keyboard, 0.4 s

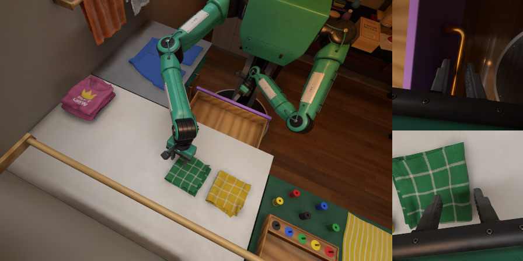R 0 811 309, -7 98 -17, -87 2 50, 50. L 313 959 756, -50 77 -39, 34 59 74, 24. Base. Camera 1664, 8 87 49, 100 -9 0

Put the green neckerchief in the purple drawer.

L> d4 r4 w8 i7 e1 l3
